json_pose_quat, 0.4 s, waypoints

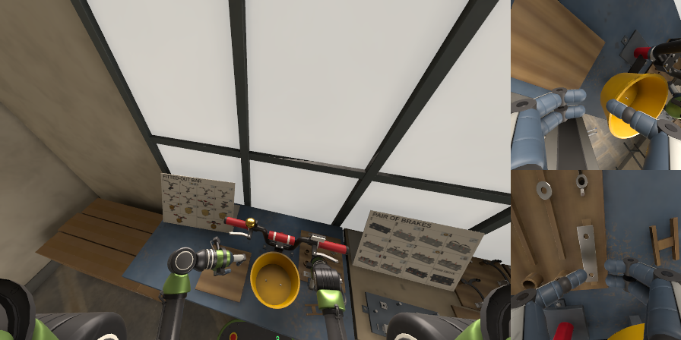R 338 -255 817, 0 0 -100, -97 25 0, 22, tips 0 -20 129, 12 19 131, -12 19 131. L 335 86 959, 11 -35 -93, 23 -90 36, 26, tips 0 22 129, 12 -21 130, -12 -21 130. Base. Camera 113 1 1703, 72 1 -69, 1 -100 0
{"right": {"position": [0.338, -0.255, 0.817], "rotation": [0.001, 0.611, -0.792, 0.002], "gripper": 0.022, "thumb": [0.000, -0.020, 0.129], "index": [0.012, 0.019, 0.131], "middle": [-0.012, 0.019, 0.131]}, "left": {"position": [0.335, 0.086, 0.959], "rotation": [0.182, 0.975, 0.125, 0.033], "gripper": 0.026, "thumb": [0.000, 0.022, 0.129], "index": [0.012, -0.021, 0.130], "middle": [-0.012, -0.021, 0.130]}, "base": [0.000, 0.000, 0.000]}

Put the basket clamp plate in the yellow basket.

{"right": {"position": [0.346, -0.257, 0.795], "rotation": [-0.005, 0.610, -0.793, 0.006], "index": [0.012, 0.020, 0.131], "middle": [-0.012, 0.020, 0.131]}, "left": {"rotation": [0.184, 0.975, 0.121, 0.030], "thumb": [0.000, 0.022, 0.130]}}
